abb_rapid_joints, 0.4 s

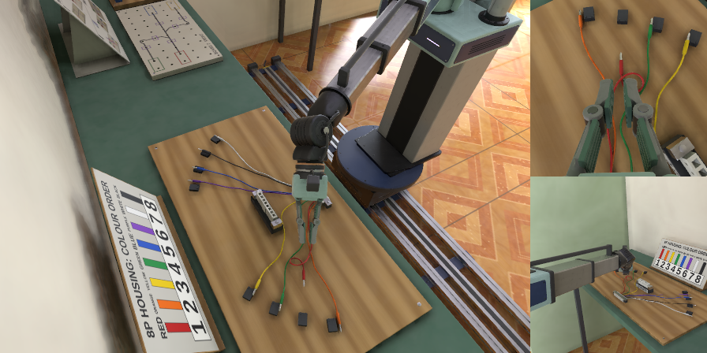R joints -26 81 168 153 -141 43 -54, 833 488 69, 39 66 -64, 86 -50 0, 10. Torso joints 658. Camera 1098 769 747, -30 -54 -78, -88 47 1
MoveAbsJ [-25.9,81.1,168.1,153.3,-141.2,43.1,-53.8], vmax, fine, tool0;
g_MoveTo 10.5;
Set_torso [657.6];

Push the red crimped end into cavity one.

MoveAbsJ [-26.4,80.4,175.2,160.5,-141.2,42.5,-53.6], vmax, fine, tool0;
